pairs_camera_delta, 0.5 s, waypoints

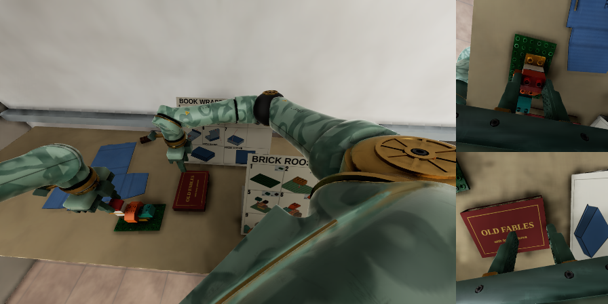R -171 47 598, 0 67 75, -2 -75 67, 42. L -360 160 474, 0 66 75, -2 -75 66, 30. Base. Head -41 49. Camera 594, 0 -66 -75

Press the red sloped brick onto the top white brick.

R: position x=+0 y=+0 z=+1 | L: position x=+0 y=+6 z=+6 grip=-30 | base forward=+0 left=+0 turn_left=+0.0
